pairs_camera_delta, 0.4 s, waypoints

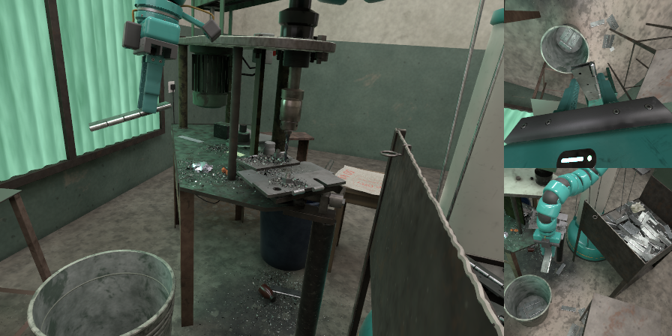R -169 -104 504, -20 96 21, 45 28 -85, 36. Camera 898, 7 -94 -35

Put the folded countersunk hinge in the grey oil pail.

position x=-60 y=-10 z=-6 rotation rx=+0.6 ry=+3.6 rz=-3.8 grip=-16
